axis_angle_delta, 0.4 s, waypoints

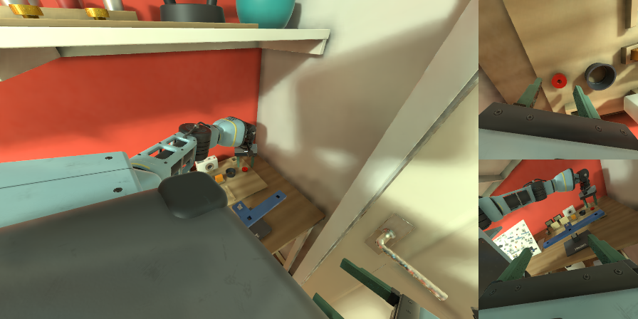R 299 23 269, 0 98 -22, 94 -8 -33, 110. L 552 556 53, -1 -1 -100, -77 64 0, 62. Base. Head 51 39. Camera 113 67 615, 49 61 -63, 78 -63 0

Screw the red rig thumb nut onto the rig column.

right position: 0.0 0.0 0.0
left position: -0.3 -0.3 -2.8; rotation: 0.68 -0.56 0.47 0.7
base: 0.0 0.0 0.0
